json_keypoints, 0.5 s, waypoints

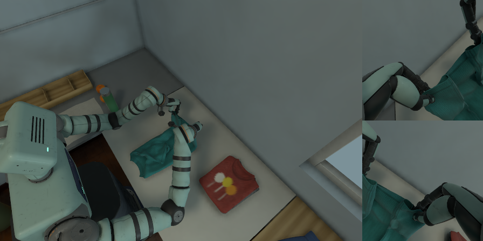R 638 -24 163, 3 28 -96, 99 9 5, 0, tips 12 30 105, 19 39 105, 4 42 106. L 631 120 161, 5 -11 -99, -100 0 -5, 1, tips 14 -23 104, 18 -37 104, 3 -36 104. Base. Camera 347 -417 980, 28 49 -83, 84 -54 -3
{"right": {"points": [635.3, -57.8, 278.3, 628.5, -24.8, 162.7, 648.4, -23.0, 163.8], "thumb": [12.0, 30.3, 105.0], "index": [18.9, 39.4, 104.6], "middle": [4.0, 41.5, 106.0]}, "left": {"points": [624.3, 132.6, 280.5, 620.4, 119.8, 160.8, 641.1, 119.9, 161.9], "thumb": [13.7, -23.3, 104.2], "index": [17.6, -36.9, 103.6], "middle": [2.8, -36.3, 104.0]}, "base": [0.0, 0.0, 0.000]}

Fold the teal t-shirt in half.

{"right": {"points": [634.3, -57.3, 277.4, 627.4, -24.6, 161.7, 647.5, -22.8, 162.8], "thumb": [13.4, 40.5, 101.8], "index": [16.8, 32.7, 101.5], "middle": [3.8, 36.9, 103.8]}, "left": {"points": [623.7, 133.6, 279.1, 620.0, 120.8, 159.4, 640.0, 120.9, 160.5], "thumb": [14.2, -39.3, 99.1], "index": [15.9, -27.6, 98.9], "middle": [3.9, -33.4, 101.8]}}
